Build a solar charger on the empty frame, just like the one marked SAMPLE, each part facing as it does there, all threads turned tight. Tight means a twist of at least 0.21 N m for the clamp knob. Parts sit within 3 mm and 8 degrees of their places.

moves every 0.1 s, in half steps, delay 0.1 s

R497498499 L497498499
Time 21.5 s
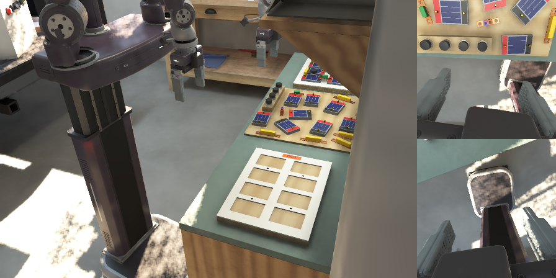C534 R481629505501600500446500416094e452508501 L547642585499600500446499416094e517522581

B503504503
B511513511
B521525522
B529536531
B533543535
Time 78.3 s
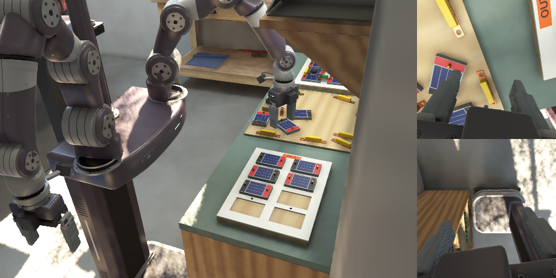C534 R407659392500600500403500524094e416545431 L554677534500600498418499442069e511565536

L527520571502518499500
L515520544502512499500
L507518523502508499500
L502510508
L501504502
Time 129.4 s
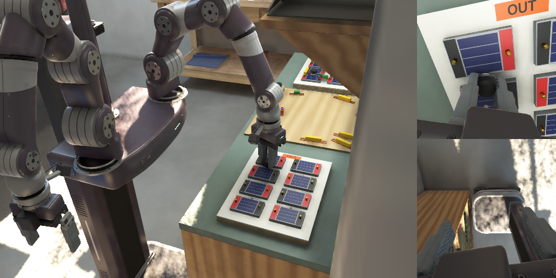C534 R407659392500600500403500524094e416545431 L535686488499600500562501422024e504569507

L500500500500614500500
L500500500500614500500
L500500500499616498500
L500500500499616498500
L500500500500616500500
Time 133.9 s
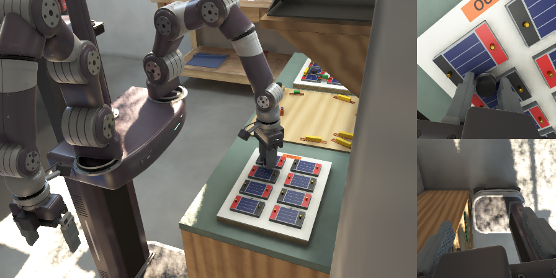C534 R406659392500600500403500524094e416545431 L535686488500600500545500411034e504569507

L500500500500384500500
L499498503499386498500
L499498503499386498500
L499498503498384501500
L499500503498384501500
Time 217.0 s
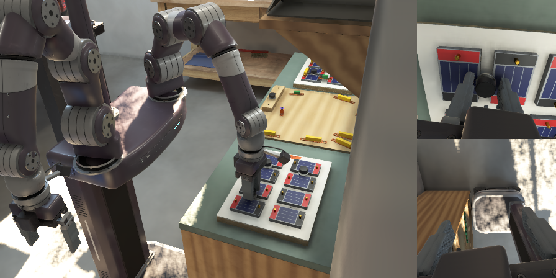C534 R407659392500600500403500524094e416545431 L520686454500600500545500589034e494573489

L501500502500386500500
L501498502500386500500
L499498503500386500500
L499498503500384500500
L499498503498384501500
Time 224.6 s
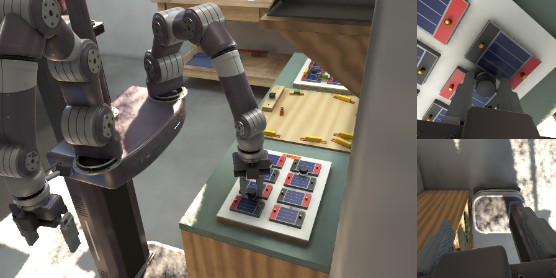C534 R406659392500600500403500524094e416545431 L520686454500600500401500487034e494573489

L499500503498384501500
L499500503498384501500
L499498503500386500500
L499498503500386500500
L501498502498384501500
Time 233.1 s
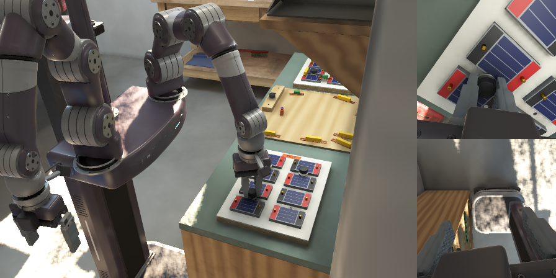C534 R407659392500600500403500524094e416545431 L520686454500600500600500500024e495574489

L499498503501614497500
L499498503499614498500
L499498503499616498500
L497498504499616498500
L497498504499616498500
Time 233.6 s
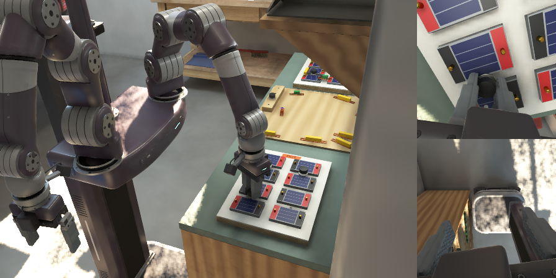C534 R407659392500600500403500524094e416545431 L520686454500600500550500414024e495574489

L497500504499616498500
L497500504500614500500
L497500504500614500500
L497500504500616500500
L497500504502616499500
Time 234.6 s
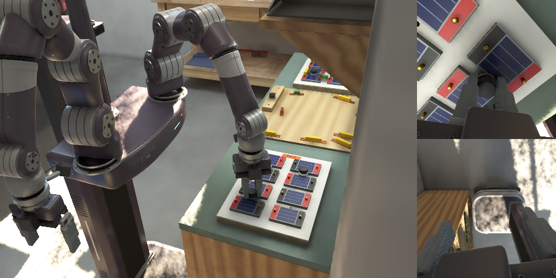C534 R406659392500600500403500524094e416545431 L520686454500600500400499498024e495574489

L498500505501614497500
L499500507501616497500
L501500506501616497500
L501500506501616497500
L500500504501614497500
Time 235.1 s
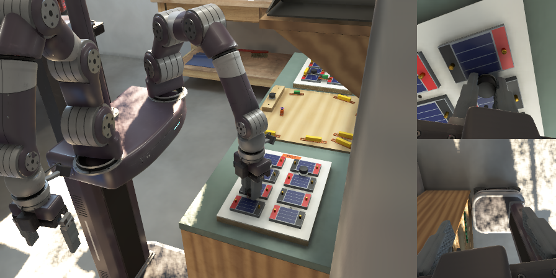C534 R406659392500600500403500524094e416545431 L520686454499600500448499585024e495574489

L500500504499614498500
L500500504499616498500
L500500504499612498500
L502500504499594498500
L502500504499572498500
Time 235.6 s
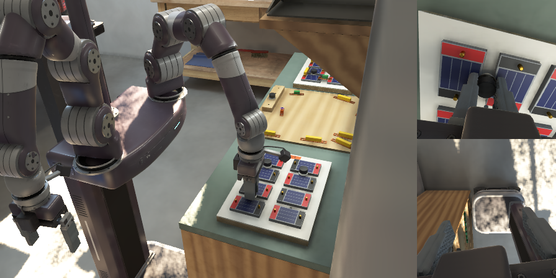C534 R406659392500600500403500524094e416545431 L520686454500600501544500590024e495574489

L502500504499540498500
hold
L501500502500502500500
hold
hold
L501500502500472500510
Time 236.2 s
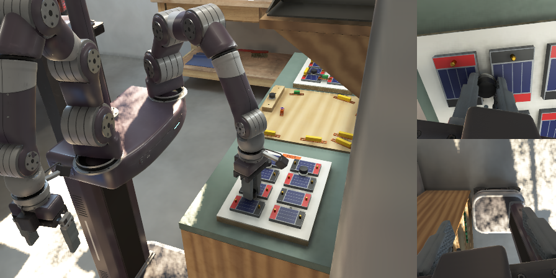C534 R406659392500600500403500524094e416545431 L520687454500600500566500575024e495574489

L501500502500442500500
L499500503500410500500
L499498503500390500500
L499498503498380501500
L501498502497376499500
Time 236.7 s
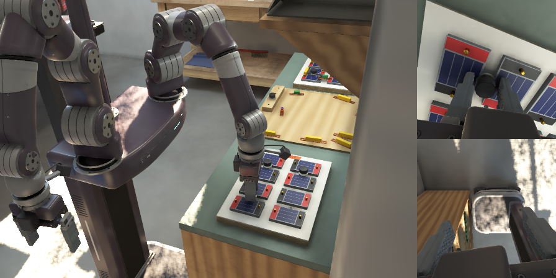C534 R406659392500600500403500524094e416545431 L520687454500600500513500599034e495574489

L499498503500376500500
L499498503501376502500
L499498503500378500500
L499498503500376500500
L499498503498376501500
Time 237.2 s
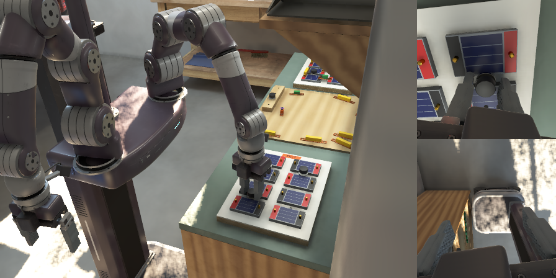C534 R406659392500600500403500524094e416545431 L520687454500600500417500556034e495574489

L501498502498378501500
L499498503498378501500
L499498503500376500500
L499500503500376500500
L501500502498378501500
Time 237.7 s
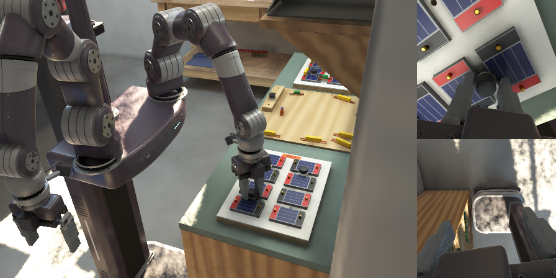C534 R406659392500600500403500524094e416545431 L520686454500600500413500450034e494574489

L501498502498378501500
L499498503498380501500
L499498503498398501500
L499498503498428501478
L499498503500482500500
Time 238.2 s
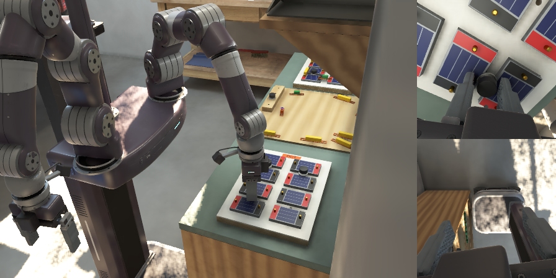C534 R406659392500600500403500524094e416545431 L520687454500600500501500400034e494574489

L499500503500534500500
L499500503500576500500
L499500503502598499500
L499500503502608499500
L499500503502608499500
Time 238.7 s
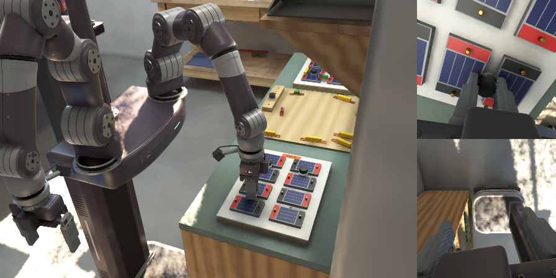C534 R406659392500600500403500524094e416545431 L520686454500600500468500405024e495574489

L499500503502608499500
L499500503502608499500
L499498503501610497500
L499498503501610497500
L499498503501610497500
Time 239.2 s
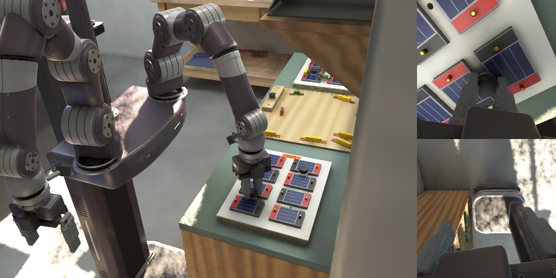C534 R407659392500600500403500524094e416545431 L520686454499600500404499474024e495574489

L499498503501606497500
L499498503501592497500
L499498503501578497500
L499498503499570498500
L499498503499566498500
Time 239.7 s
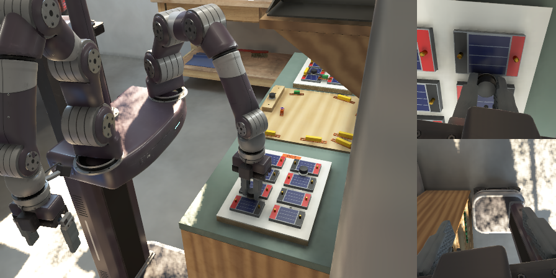C534 R407659392500600500403500524094e416545431 L520687454499600500418499557024e495574489

L499498503499566498500
L499498503499568498500
L499498503499568498500
L499498503499568498500
L499498503499568498500
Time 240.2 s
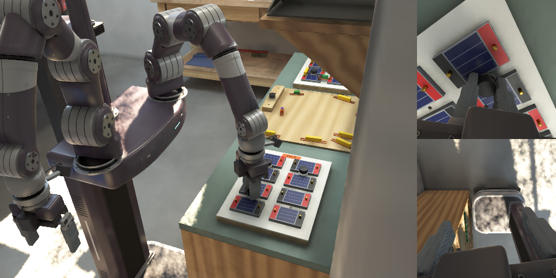C534 R407659392500600500403500524094e416545431 L520687454499600501465499594024e495574488

L499498503499564498500
L499498503500498500500
hold
hold
hold
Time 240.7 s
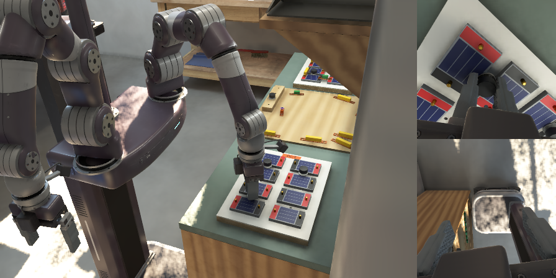C534 R406659392500600500403500524094e416545431 L520687454500600501489499599024e494574488

hold
L499498503500524500500
L499498503500548500500
L499498503500554500500
L499498503500542500500
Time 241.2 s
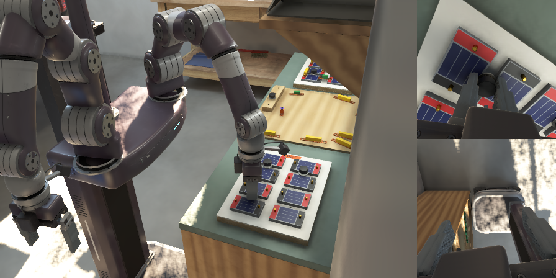C534 R406659392500600500403500524094e416545431 L520687454500600501509499600024e495574488

L499498503500526500500
hold
hold
L499498503500500500510
L499498503500498500500
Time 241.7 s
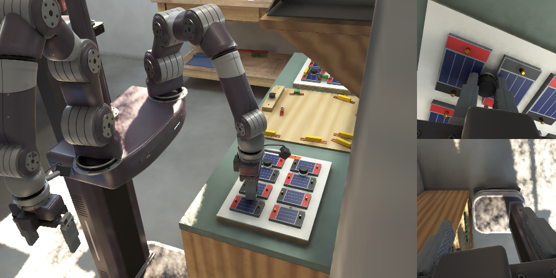C534 R406659392500600500403500524094e416545431 L520687454500600501523499597024e495574488

hold
hold
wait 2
L499488503500498500500
L502474508500494500500
L507464532498480501500
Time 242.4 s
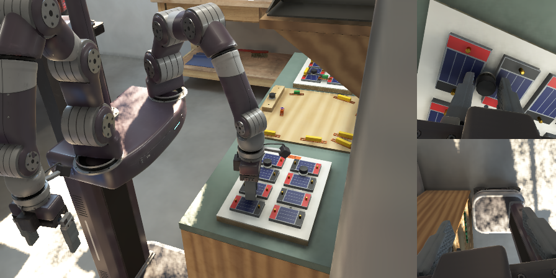C534 R406659392500600500403500524094e416545431 L520685454500600501521499598034e494573489

L512464563498466501504
L519470596500454500500
L525476615502444499500
L528484627502436499500
L529490629500430500500
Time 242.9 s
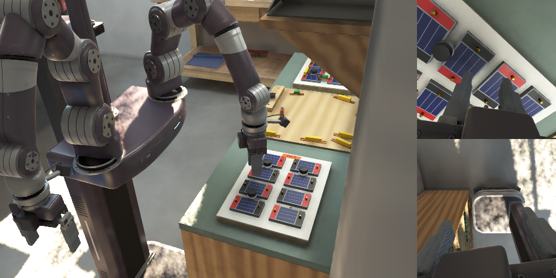C534 R406659392500600500403500524094e416545431 L525677475500600500484500599038e495564501

L527494630501426502500
L527494630503422501500
L528496631503418501500
L528498631502414499500
L527498630502410499500
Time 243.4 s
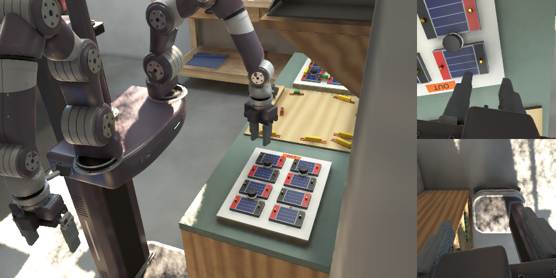C534 R406659392500600500403500524094e416545431 L533676508499600499424500566038e499559520

L527498630504408500500
L527500630503408501500
L528502631503410501500
L528500631503410501500
L527500630504410500500
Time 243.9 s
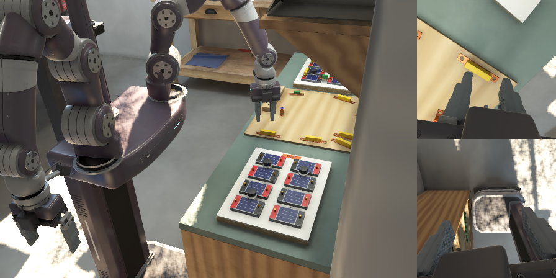C534 R406659392500600500403500524094e416545431 L540676540500600498400499491038e503559538

L527502630504412498500
L527502630502416499500
L527504630503420501500
L529506629503424501500
L527508621503430501500
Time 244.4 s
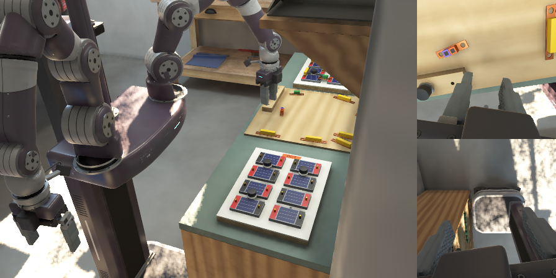C534 R406659392500600500403500524094e416545431 L548677573500600499434499425038e507564555

L524508609502436499500
L519508591502442499500
L514510571502450499500
L508512547504464498500
L505510527503478501500
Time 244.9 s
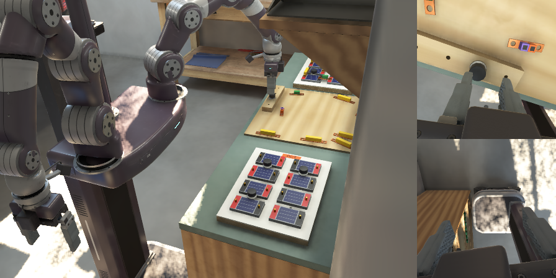C534 R407659393500600500403500524094e416545431 L553679597500600498480498402038e511573569

L503506510
L502500504502498499500
hold
hold
hold
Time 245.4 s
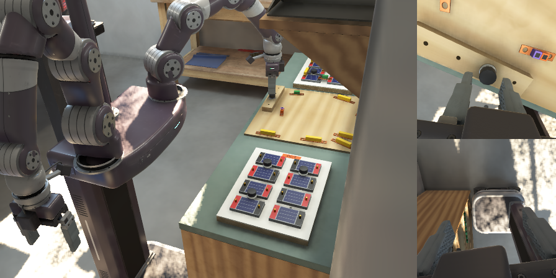C534 R407659393500600500403500524094e416545431 L554681599500600500486500401038e511575571

hold
L498500496
hold
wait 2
L502508499
L504518498
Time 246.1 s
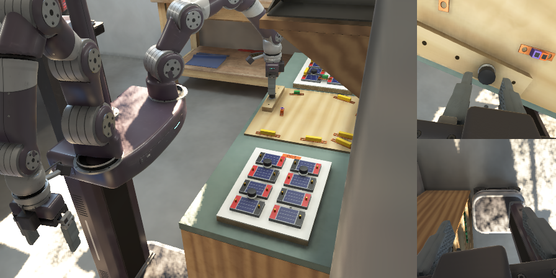C534 R407659393500600500403500524094e416545431 L554681599500600500486500401038e511575571

L503524496
L501524497
L502516499
L500510500500500500474
hold
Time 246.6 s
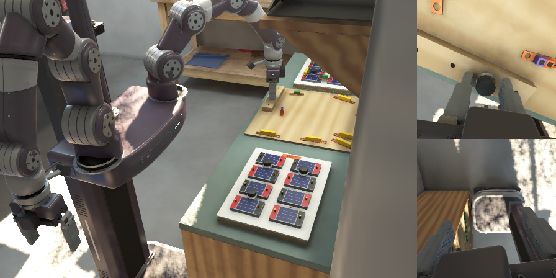C534 R407659393500600500403500524094e416545431 L554686598500600500486500401038e513579572

hold
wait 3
L499486498
L499470498
L499450498
L499442498500498500500
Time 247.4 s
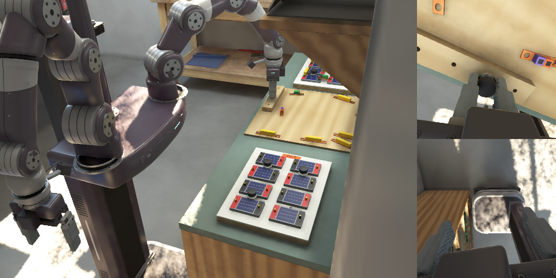C534 R407659393500600500403500524094e416545431 L554684598500600500486500401024e513578572

L498450492500490500500
L499466480500480500500
L497474454498472501500
L496476426498468501500
L494478395500464500500
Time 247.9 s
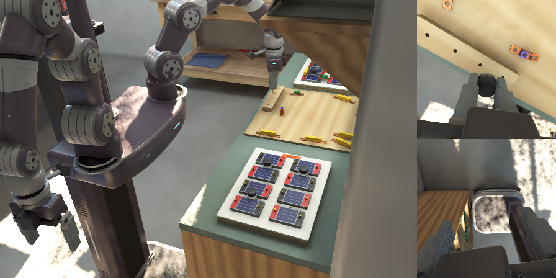C534 R407659393500600500403500524094e416545431 L554674594500600500499500400024e509570567

L493480376498458501500
L492484365497454499500
L492490365497452499500
L492494365498450501500
L494494364496448500500
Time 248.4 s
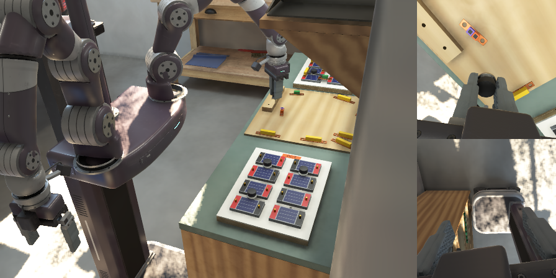C534 R406659392500600500403500524094e416545431 L553669563500600501536501407024e506561550

L494496364496444500500
L492496365496444500500
L492498365497442499500
L492498365497442499500
L492500365496442500500
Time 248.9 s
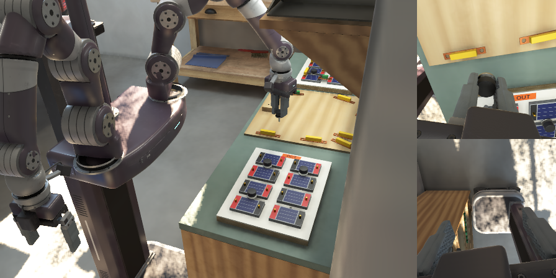C534 R407659392500600500403500524094e416545431 L551668529500600501576500435024e504559532

L494500364496442500500
L494500364496442500500
L494500364496444500500
L492500365497446499500
L492502365498448501500
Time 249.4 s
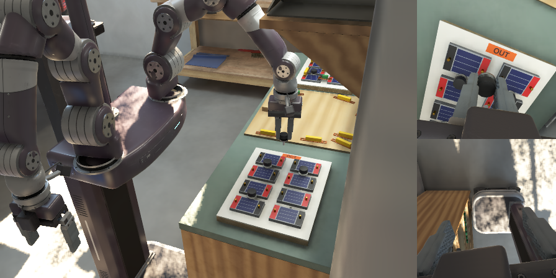C534 R407659392500600500403500524094e416545431 L549668494500600501598500482024e504562515

L492504365498450501500
L493506367496454500500
L495508375497458499500
L496508386497460499500
L495512406497464499500
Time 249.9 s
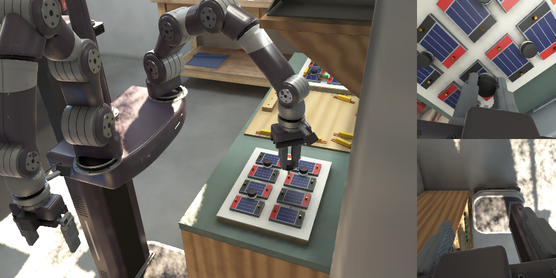C534 R407659392500600500403500524094e416545431 L547670460500600501597500525024e505571496

L495512428497470499500
L497514454497478499500
L499512476497486499500
L500506491
hold
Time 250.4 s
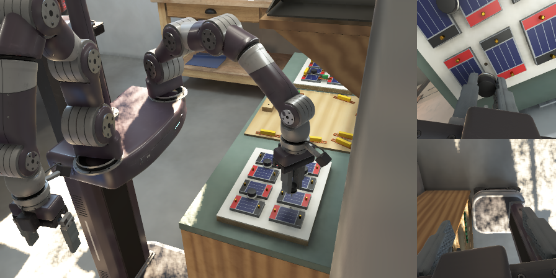C534 R407659392500600500403500524094e416545431 L546673443500600501588500547024e505581487

hold
hold
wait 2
L501498506
hold
hold
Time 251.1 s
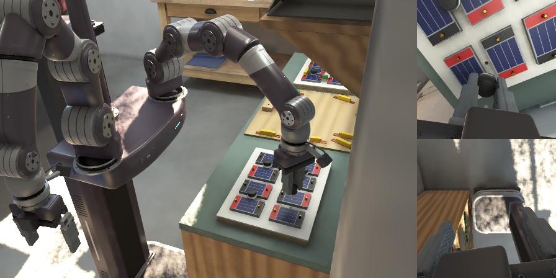C534 R406659392500600500403500524094e416545431 L546674443500600500588500548024e505581487

hold
L497516504
L496532504
L496540504
L496538502
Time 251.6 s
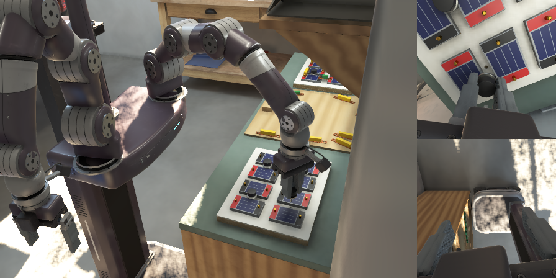C534 R406659392500600500403500524094e416545431 L545678443500600500588500548024e506583486

L499532503
L499524503
L499516503
L499510503
hold
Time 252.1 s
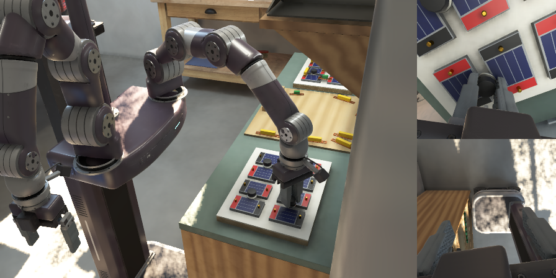C534 R407659392500600500403500524094e416545431 L545685443500600500588500548024e507587485

hold
L499502503500526500500
L499502503499558498500
L499502503499590498500
L500502504502610499500
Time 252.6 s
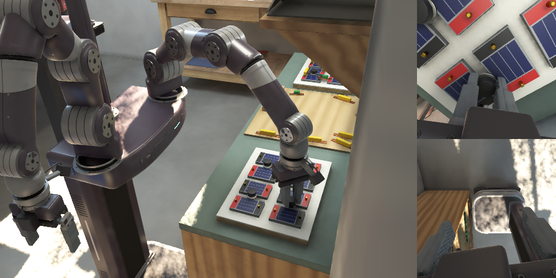C534 R406659392500600500403500524094e416545431 L545685443500600500597500523024e507587485

L500502504502622499500
L501502502501624497500
L501502502501624497500
L501502502501624497500
L501502502499624498500
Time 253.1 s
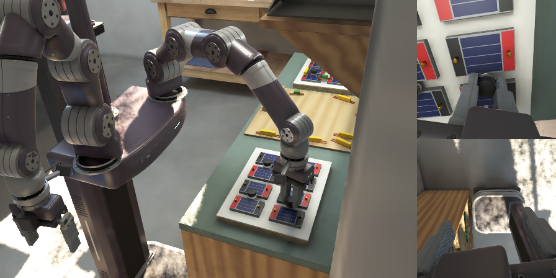C534 R406659392500600500403500524094e416545431 L546685443500600500566500425024e507588485

L501502502499626498500
L501502502499624498500
L501502502499624498500
L500502500499624498500
L500502500499624498500
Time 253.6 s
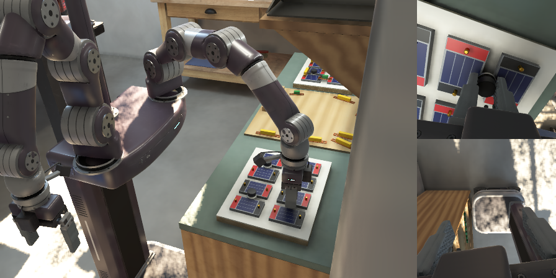C534 R406659392500600500403500524094e416545431 L546685443499600500462500408024e507588484

L500502500499626498500
L498502501499626498500
L498502501499624498500
L498502501499624498500
L498502501501624497500
